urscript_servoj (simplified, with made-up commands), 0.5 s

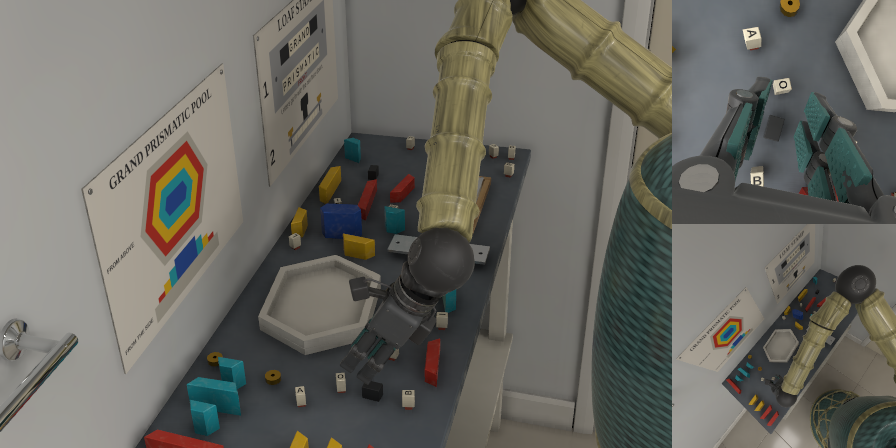R joints 123 -5 73 125 -104 -66 -65, 443 274 925, 47 18 -86, 36 -93 1, 34. Torso joints 561. Base. Camera -259 1017 1791, 60 -60 -52, -73 -68 -5
servoj([2.1436, -0.0956, 1.2782, 2.1841, -1.8115, -1.1532, -1.1345])
rq_move(176)
set_torso([0.561])
set_base([0.000, 0.000, 0.0000])

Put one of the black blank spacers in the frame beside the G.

servoj([2.1140, -0.1359, 1.2398, 2.1775, -1.8496, -1.1690, -1.0438])
set_base([0.000, 0.000, 0.0002])
